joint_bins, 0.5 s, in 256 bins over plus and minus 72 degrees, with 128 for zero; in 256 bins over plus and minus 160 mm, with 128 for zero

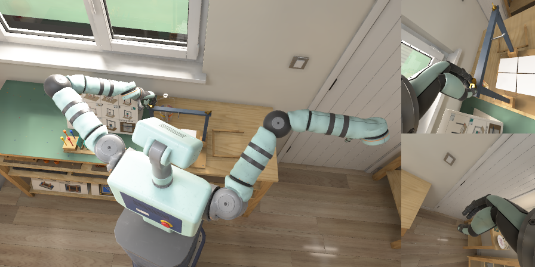R joints 121 29 102 76 -52 -106 -39, 447 -548 615, 1 0 -100, 99 -12 1, 22, tips 12 22 104, 20 56 105, 5 57 105. L joints 107 92 -125 125 -123 33 -142, 417 303 343, -1 0 -100, -94 35 1, 7, tips 12 -30 104, 20 -50 105, 5 -48 104. Torso joints 411. Base. Camera -322 -206 1486, 52 16 -84, 40 -91 7

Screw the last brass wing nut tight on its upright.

128 128 128 128 128 128 128 70 128 128 128 128 128 128 128 128 128 129 128 128 128 129 128 127 54 127 142 132 130 119 131 128 119 130 128 128 128 128
